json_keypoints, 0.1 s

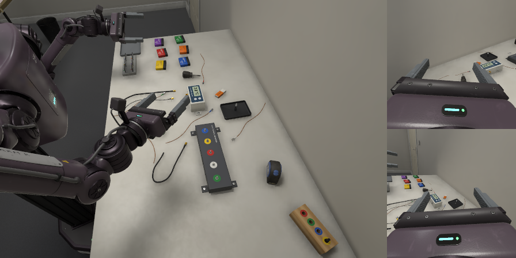R 445 -227 304, 81 59 -7, 58 -76 30, 110. L 501 274 267, 93 -36 -7, -36 -84 -39, 110. Base. Camera 345 -648 709, 23 58 -78, 91 -41 -3
{"right": {"points": [348.6, -297.3, 312.3, 407.7, -177.6, 283.9, 482.9, -276.0, 323.2]}, "left": {"points": [389.1, 317.9, 275.5, 477.1, 219.4, 241.2, 524.0, 329.3, 292.6]}, "base": [0.0, 0.0, 0.000]}

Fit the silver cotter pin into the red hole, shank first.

{"right": {"points": [346.1, -300.9, 312.3, 405.2, -181.1, 284.3, 480.5, -279.6, 323.3]}, "left": {"points": [386.8, 314.5, 277.6, 475.0, 216.2, 243.2, 521.7, 326.0, 294.8]}, "base": [-1.3, -1.1, -0.002]}
